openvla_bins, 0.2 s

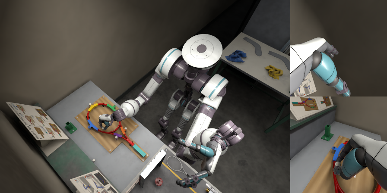R -357 260 1577, -26 76 59, -80 -51 31, 4, tips 22 40 152, 24 73 155, 9 56 78. L 136 239 679, -98 -9 -19, 4 -96 28, 119, tips 21 14 152, 30 -130 154, 6 -130 154. Base. Camera 1596, 5 -56 -83

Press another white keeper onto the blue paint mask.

88 121 136 128 144 151 0 128 128 128 128 128 128 128 128 128 128 128 128 128 128 128 255 128 128 128 128 128 128 128 128 128 128 128 128
